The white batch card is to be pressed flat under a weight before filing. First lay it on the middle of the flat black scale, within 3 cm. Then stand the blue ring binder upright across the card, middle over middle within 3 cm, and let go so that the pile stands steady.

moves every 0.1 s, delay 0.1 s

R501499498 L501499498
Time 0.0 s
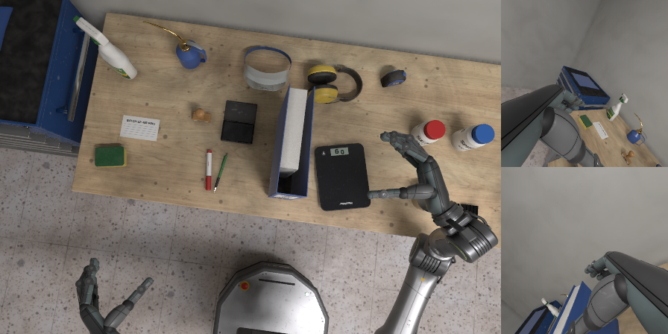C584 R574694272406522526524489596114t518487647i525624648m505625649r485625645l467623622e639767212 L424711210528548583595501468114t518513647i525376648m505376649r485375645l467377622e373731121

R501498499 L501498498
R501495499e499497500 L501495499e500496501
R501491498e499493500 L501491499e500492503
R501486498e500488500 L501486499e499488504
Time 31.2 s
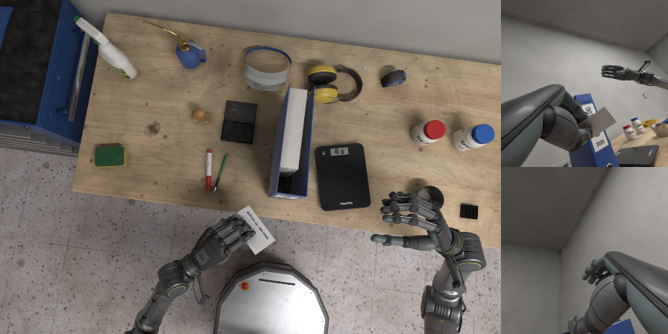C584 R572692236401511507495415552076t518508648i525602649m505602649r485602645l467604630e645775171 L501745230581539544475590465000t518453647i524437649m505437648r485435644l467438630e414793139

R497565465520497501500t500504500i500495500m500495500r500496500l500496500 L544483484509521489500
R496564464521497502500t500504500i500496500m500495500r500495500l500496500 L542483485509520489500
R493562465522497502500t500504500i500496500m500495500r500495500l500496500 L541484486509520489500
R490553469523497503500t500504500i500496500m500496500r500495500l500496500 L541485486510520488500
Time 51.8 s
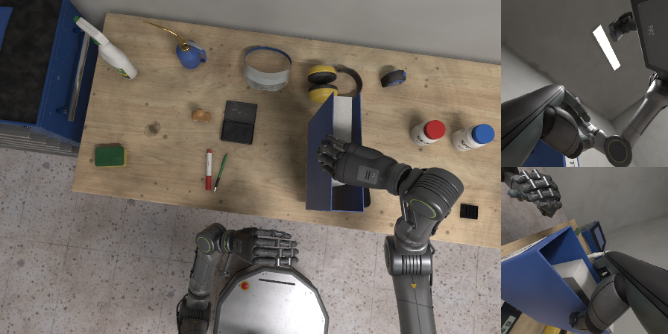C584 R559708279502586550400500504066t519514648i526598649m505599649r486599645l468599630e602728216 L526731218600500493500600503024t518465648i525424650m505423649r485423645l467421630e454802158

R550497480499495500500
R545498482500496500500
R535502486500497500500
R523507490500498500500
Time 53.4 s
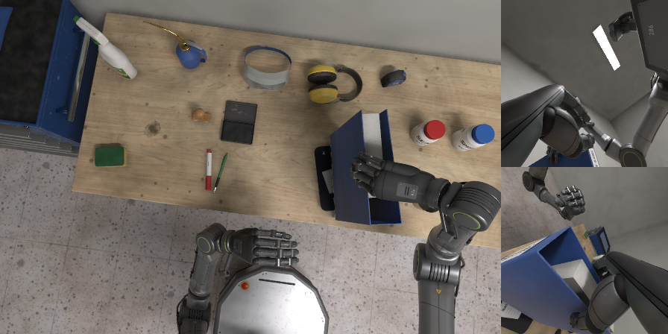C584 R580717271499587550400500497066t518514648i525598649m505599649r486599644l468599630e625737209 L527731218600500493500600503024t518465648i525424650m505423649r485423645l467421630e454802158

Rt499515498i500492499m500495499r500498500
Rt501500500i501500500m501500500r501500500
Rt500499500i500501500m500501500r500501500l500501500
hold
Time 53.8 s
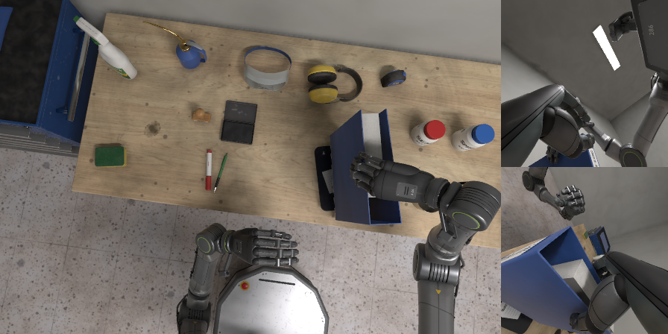C584 R579717272499587550400500497069t518513648i526599649m505600649r486600645l468600630e625737209 L527731218600500493500600503024t518465648i525424650m505423649r485423645l467421630e454802158

Rt499500500i500501500m500501500r500501500l500502500
Rt500499500i500502500m500502500r500502500
Rt501495500i500505500m500506500r500506500l501502500
Rt501492500i500509500m500509500r500509500l501505499
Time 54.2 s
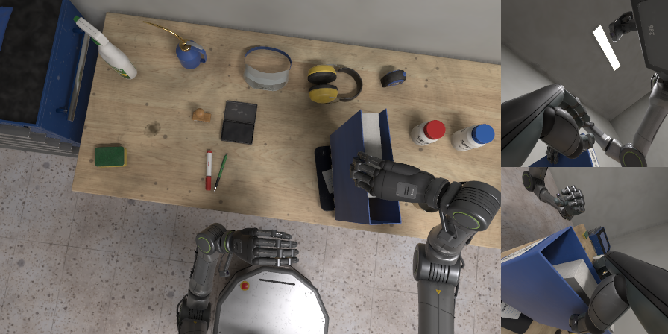C584 R580717271499587550400500497072t517511648i526601649m505602649r486602645l468602630e625737209 L527731218600500493500600503024t518465648i525424650m505423649r485423645l467421630e454802158

Rt500490500i500510500m500510500r500510500l500508498
Rt500493500
R500499499i499502500m500502500r499502500l499505498
Rt500498500l499504499
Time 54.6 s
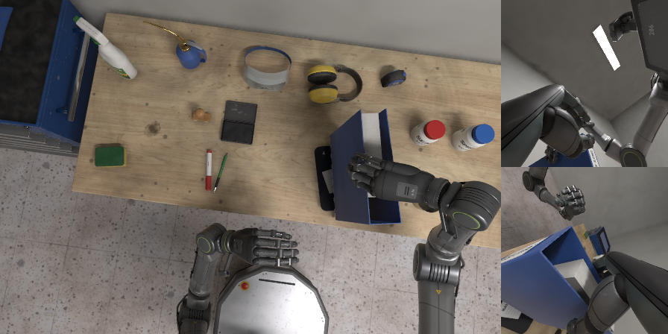C584 R580717271499587550400500497093t518501648i526612649m505612649r486612645l468610629e625737209 L527731218600500493500600503024t518465648i525424650m505423649r485423645l467421630e454802159

R500491497l500502499
R500480494t500499500i500501500r500501500l500501500
R500467491l500501500
R500460490t500499500m500501500l500502499
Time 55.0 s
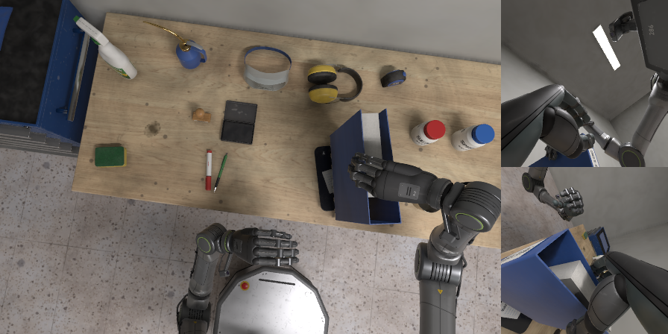C584 R580714271499587550400500497094t518500648i525612649m505612650r485612645l467613627e625736209 L527731218600500493500600503024t518465648i525424650m505423649r485423645l467421630e454802159

R501459490t500496500i500504500m500504500r500504500l500504498
R501462492t500492500i500507500m500508500r500508500l499507497
R500472494t500490499m500510499r500509500l499508497
Rt500492499i500505500m500509500r500508500l499508496
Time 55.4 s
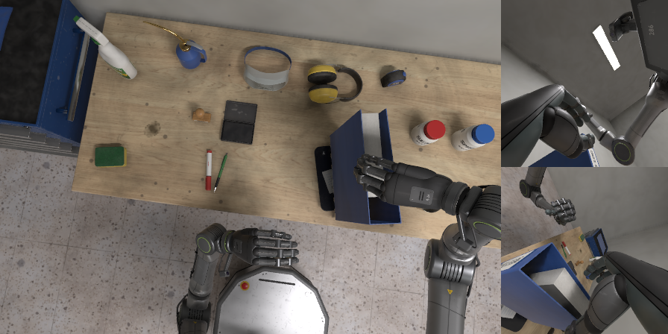C584 R580701268499587550400500497106t517493648i525618649m505618650r485618645l467616626e627725212 L527731217600500493500600503024t518465648i525424650m505423649r485423645l467421630e454802158

R500493498i500504500r500505500l500505497
Ri500504499l500504498
hold
hold
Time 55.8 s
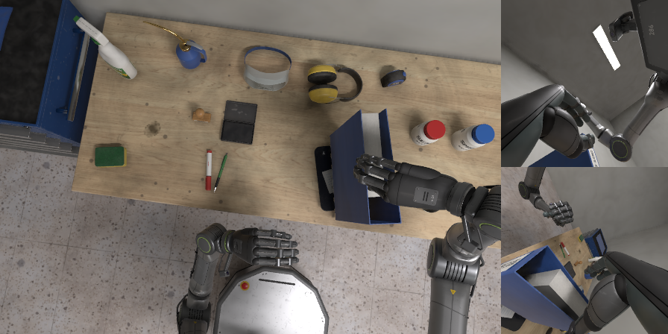C584 R580698268499587550400500497114t517487647i525622649m505625650r485625645l467623622e627722213 L527731218600500493500600503024t518465648i525424650m505423649r485423645l467421630e454802159

hold
hold
R499500499
hold
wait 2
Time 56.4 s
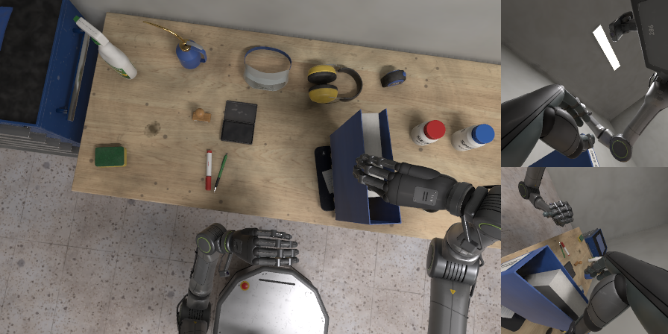C584 R580699268499587550400500497114t517487647i525621649m505625650r485625645l467623622e627722213 L527731218600500493500600503024t518465648i525424650m505423649r485423645l467421630e454802159

R508493500
R518486501
R530477503
R540472503
R545469504
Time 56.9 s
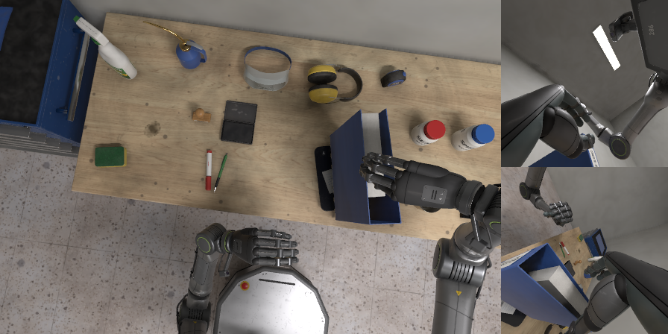C584 R584695269499587550400500497114t517487647i525621649m505625650r485625645l467623622e631718213 L527731218600500493500600503024t518465648i525424650m505423649r485423645l467421630e454802159

R545468504
R537473503
R528479502500500499500
R516487501
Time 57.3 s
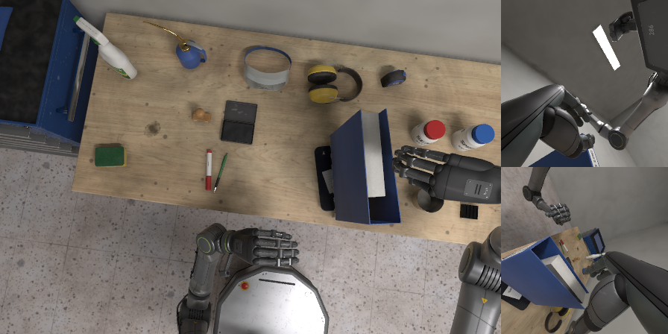C584 R599685271498587550400500497114t517487647i525621649m505625650r485625645l467623622e642707211 L527731217600500494500600503024t518465648i525424650m505423649r485423645l467421630e454802158

hold
hold
hold
hold
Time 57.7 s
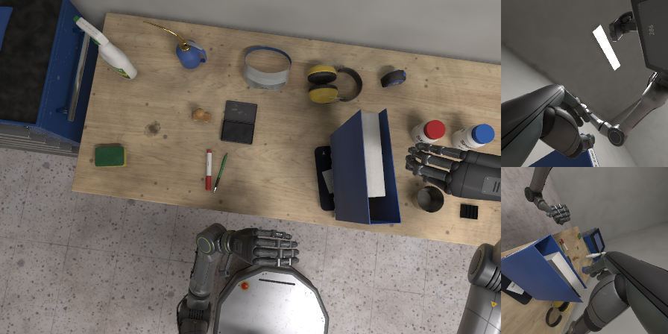C584 R603682271499587550400500497114t517487647i525621649m505625650r485625645l467623622e644704210 L527731218600500494500600503024t518465648i525424650m505423649r485423645l467421630e454802158

R500499498
hold
hold
hold
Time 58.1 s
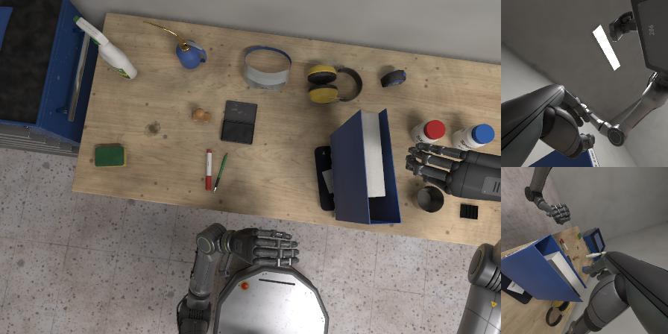C584 R603682271499587550400501497114t517487647i525621649m505625650r485625645l467623622e644704210 L527731218600500493500600503024t518465648i525424650m505423649r485423645l467421630e454802159

hold
hold
hold
hold
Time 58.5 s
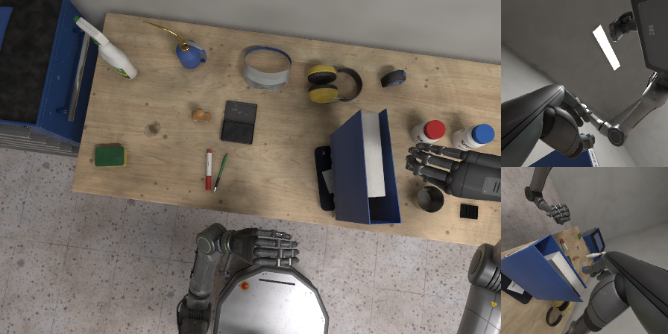C584 R603682271499587550400501497114t517487647i525621649m505625650r485625645l467623622e644704210 L527731218600500493500600503024t518465648i525424650m505423649r485423645l467421630e454802159

done
